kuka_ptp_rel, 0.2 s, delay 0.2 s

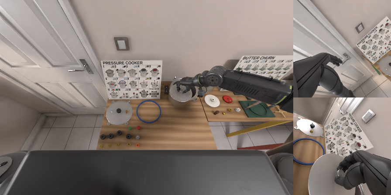R joints 76 68 -93 115 80 -41 -3, 468 -211 214, -1 0 -100, 64 77 -1, 14, tips 13 26 104, 20 52 105, 5 53 105, -9 36 47, -18 35 43. L joints 55 131 -30 118 124 -68 4, 304 442 543, 0 0 -100, -100 0 0, 81, tips 13 11 103, 20 -89 104, 5 -90 105, -9 -33 56, -18 -32 50. Torso joints 889. Base. Head 0 58. Camera 121 0 695, 53 0 -85, 0 -100 0

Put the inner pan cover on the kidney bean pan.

R: PTP_REL {A1 -1.51, A2 -2.66, A3 0.03, A4 -7.62, A5 5.25, A6 0.72, A7 -7.84}
R: GRIP(0.1)
L: PTP_REL {A1 0.14, A2 0.05, A3 -0.14, A4 0.08, A5 0.00, A6 0.03, A7 -0.04}
